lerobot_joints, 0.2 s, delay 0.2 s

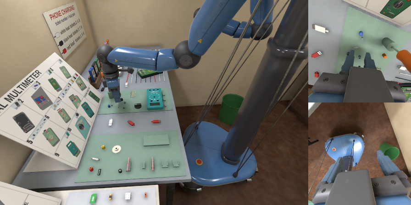R joints 10 -26 131 0 -105 -10, 265 -250 99, 0 0 -100, 0 -100 0, 94. L joints 7 20 74 0 -94 25, 552 276 48, -1 -1 -100, 54 -84 0, 30. Torso joints 757. Base. Camera 153 751 509, 30 -70 -65, -93 -36 -4
{"right_j1.pos": 10.2, "right_j2.pos": -26.4, "right_j3.pos": 131.3, "right_j4.pos": -0.3, "right_j5.pos": -104.8, "right_j6.pos": -10.2, "right_grip.pos": 100, "left_j1.pos": 7.5, "left_j2.pos": 19.9, "left_j3.pos": 73.6, "left_j4.pos": 0.4, "left_j5.pos": -93.9, "left_j6.pos": 25.4, "left_grip.pos": 32, "t1.pos": 756.5, "forward.pos": 0.0, "left.pos": 0.0, "turn_left.pos": 0.0}

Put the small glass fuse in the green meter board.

{"right_j1.pos": 10.1, "right_j2.pos": -26.5, "right_j3.pos": 131.3, "right_j4.pos": -0.3, "right_j5.pos": -104.8, "right_j6.pos": -10.1, "right_grip.pos": 100, "left_j1.pos": 9.6, "left_j2.pos": 21.1, "left_j3.pos": 68.3, "left_j4.pos": 0.0, "left_j5.pos": -89.5, "left_j6.pos": 25.7, "left_grip.pos": 32, "t1.pos": 756.5, "forward.pos": 0.0, "left.pos": -0.1, "turn_left.pos": 0.0}
